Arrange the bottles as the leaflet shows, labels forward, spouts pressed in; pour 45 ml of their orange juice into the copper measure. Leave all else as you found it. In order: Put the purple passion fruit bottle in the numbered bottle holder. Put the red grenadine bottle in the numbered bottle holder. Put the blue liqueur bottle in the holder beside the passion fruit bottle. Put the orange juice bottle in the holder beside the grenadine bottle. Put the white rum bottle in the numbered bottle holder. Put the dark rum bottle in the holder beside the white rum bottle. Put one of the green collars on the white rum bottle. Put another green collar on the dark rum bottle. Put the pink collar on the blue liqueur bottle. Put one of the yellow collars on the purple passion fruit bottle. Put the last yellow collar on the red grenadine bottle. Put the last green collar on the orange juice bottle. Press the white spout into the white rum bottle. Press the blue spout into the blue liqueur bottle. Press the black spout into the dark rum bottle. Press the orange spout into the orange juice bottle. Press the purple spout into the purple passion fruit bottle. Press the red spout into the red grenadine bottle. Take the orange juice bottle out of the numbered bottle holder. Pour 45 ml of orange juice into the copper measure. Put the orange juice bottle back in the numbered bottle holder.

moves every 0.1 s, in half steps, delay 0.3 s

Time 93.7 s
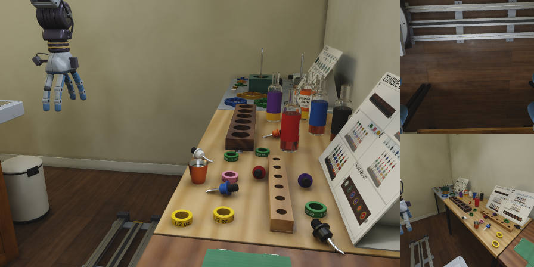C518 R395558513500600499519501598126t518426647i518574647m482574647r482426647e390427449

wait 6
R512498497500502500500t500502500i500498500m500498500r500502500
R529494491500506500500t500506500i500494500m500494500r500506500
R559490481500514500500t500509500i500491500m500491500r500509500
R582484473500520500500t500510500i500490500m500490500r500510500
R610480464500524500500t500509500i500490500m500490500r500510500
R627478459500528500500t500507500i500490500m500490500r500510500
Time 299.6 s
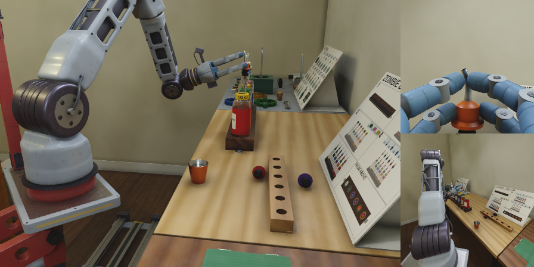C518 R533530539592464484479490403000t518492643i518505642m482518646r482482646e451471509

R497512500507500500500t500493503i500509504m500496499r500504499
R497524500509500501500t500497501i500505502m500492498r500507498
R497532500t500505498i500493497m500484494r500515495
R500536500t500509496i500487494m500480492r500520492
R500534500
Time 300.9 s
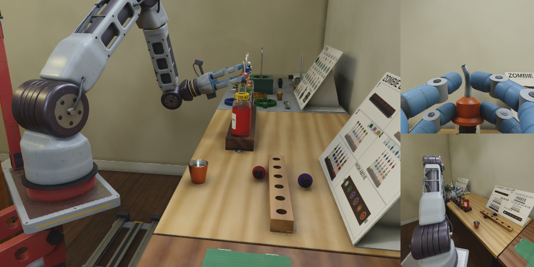C518 R533540539592465482479495402010t518486646i518512645m482519647r482481647e454478515

R500486500t500501499i500499499m500485494r500516494
Rt500494502i500509503m500495498r500505498
R500496500t500493503m500496499r500504499
Rt500497502i500505502m500493498r500508498
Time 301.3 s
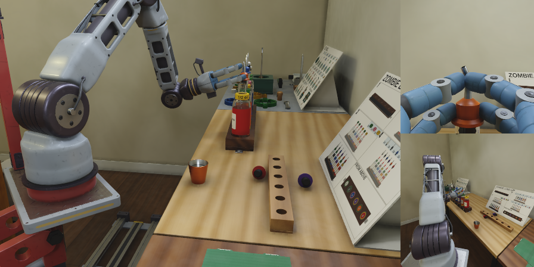C518 R533539539592466482479495402000t518492643i518505642m482518646r482482646e453476514

Rt500505498i500493497m500485495r500516494
Rt500510496i500487495m500480493r500520492
R500504500m500480492r500520492
R500508500t500504498i500494497m500481492
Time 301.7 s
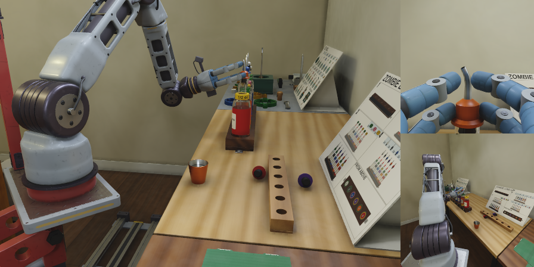C518 R533538539592466482479495402009t518487645i518512644m482519646r482481646e453476513

R500508500t500498500i500501500m500488495r500513495
Rt500489503i500513504m500499499r500501499
Rt500483504i500521505m500508501r500493501
Rt500485503i500519504m500509501r500492501
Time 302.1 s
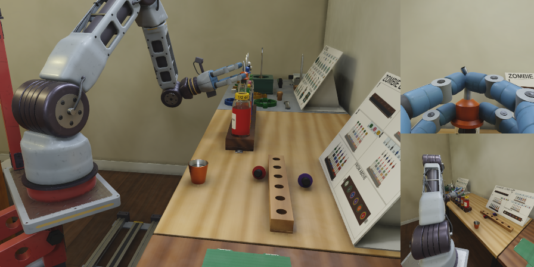C518 R533539539592466482479495402000t518492643i518505642m482518646r482482646e453477514

Rm500508501r500492501
Rm500504500r500496500
Rm500501500r500499500
hold
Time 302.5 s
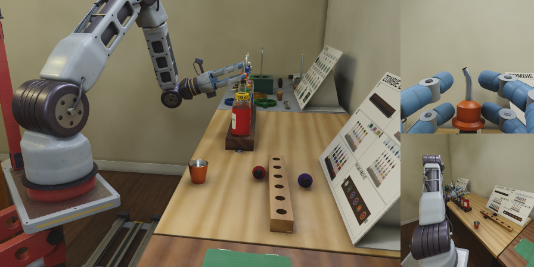C518 R533539539592465482479495402032t518475647i518524646m482525647r482475647e453476514

Rm500499500
hold
hold
R469500505
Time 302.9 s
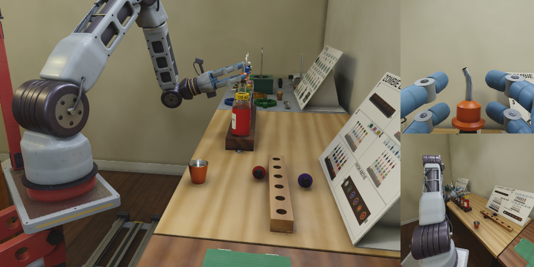C518 R533539539592465482479495402037t518474647i518526646m482527647r482473647e453477514

R443498503506502502500
R440494476530506510500
R462492440557514517500
R480490411577524517500
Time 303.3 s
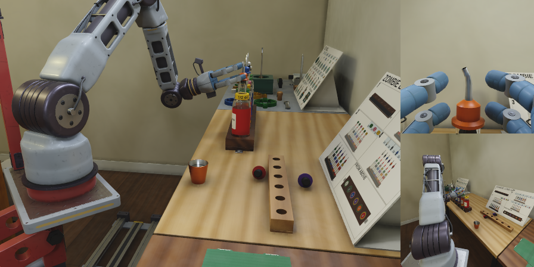C518 R529539539592466482479495402037t518474647i518526646m482526647r482473647e450476515

R493492401583534511500
R503496398583542501500
R506500403582546493500
R512510412581546487500
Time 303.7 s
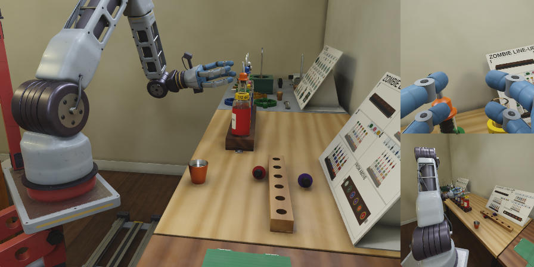C518 R522538526592486462468531410037t518474647i518526646m482526647r482473647e443465506

R516514417580546482500
R523524428580548479500
R526530434580548479500
R528538441579550481500
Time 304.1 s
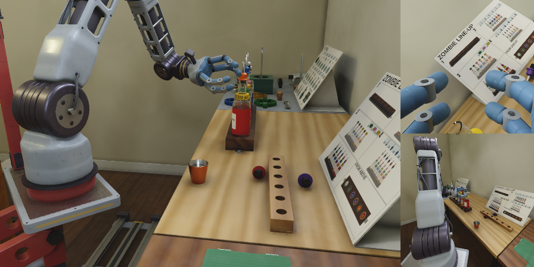C518 R523540506576511436450573454037t518474647i518526646m482526647r482473647e445459496

R531538444577554479500
R534540446573560479500
R534540446565566478500
R537540446561570478500
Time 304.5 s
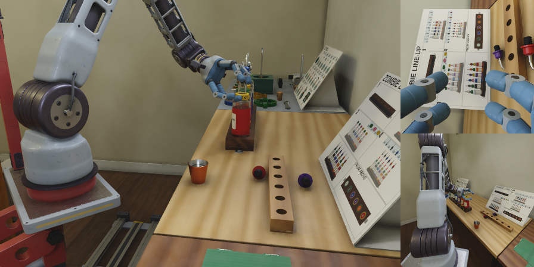C518 R528547493556541427457589517037t518474647i518526646m482526647r482473647e450456486

R538538444556572477500
R541536443552576476500
R542536446548578478500
R546536447545580479500
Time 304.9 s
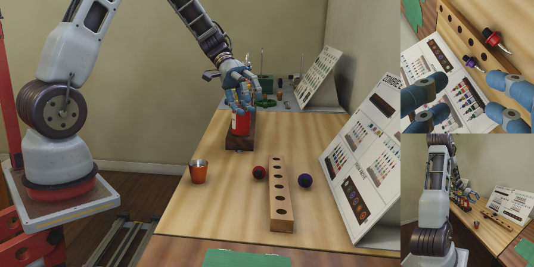C518 R534556482531567432492573568037t518474647i518526646m482526647r482473647e458456479

R547534445544582477500
R550534445541584478500
R549530447539584481500
R553530447537584483500
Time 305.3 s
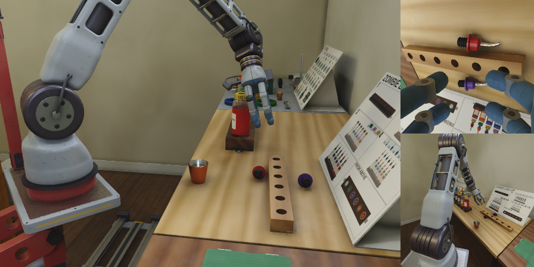C518 R543564472508584447544545578037t518474647i518526646m482526647r482473647e468459470

R556528447536586484500
R558528448535588489500
R555528448536586494500
R549524454531576498500
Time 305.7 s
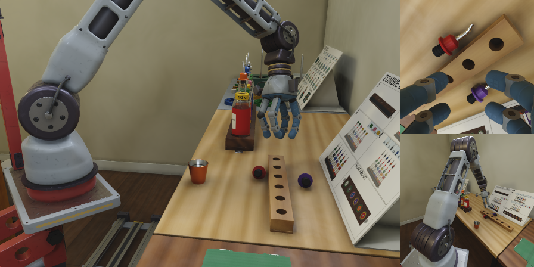C518 R553571462495595471587519546037t518474647i518526646m482526647r482473647e478464460

R540522462524564500500
R528516476518544503500
R517510483510528503500
R508504493506514502500
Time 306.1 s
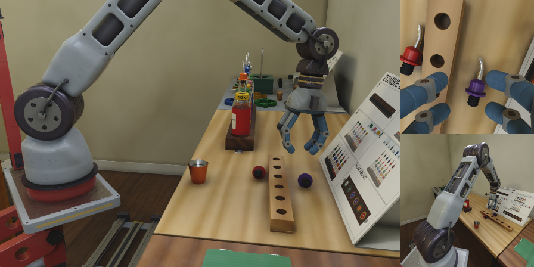C518 R563576453489599498599511494037t518474647i518526646m482526647r482473647e487471449

hold
hold
hold
R500522500
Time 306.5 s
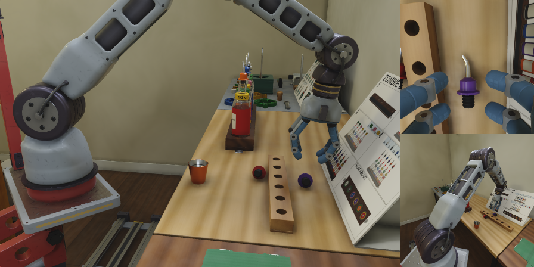C518 R566578451488599507596514477037t518474647i518526646m482526647r482473647e490474446

R499544502498500499500
R498560503
R495558504
R495552504
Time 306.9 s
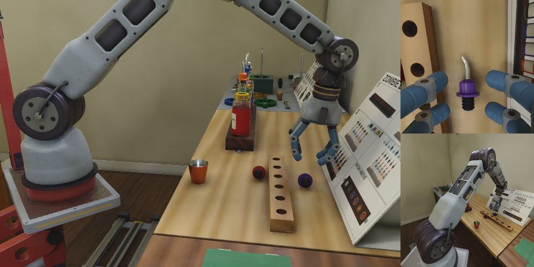C518 R566582451488599507596514477037t518474647i518526646m482526647r482473647e491475446

R495536504
R497520500
hold
R500500500
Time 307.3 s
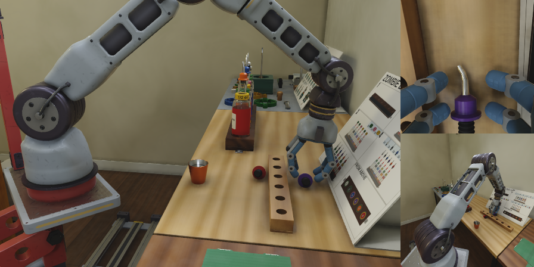C518 R565592451488599506596513477037t518474647i518526646m482526647r482473647e494478447

Rt500502500i500499500m500498500r500502500
Rt500506500i500495500m500495500r500506500
Rt500509500i500492500m500492500r500509500
Rt500506500i500490500m500495500r500506500
Rt500505500i500495500m500495500r500506500
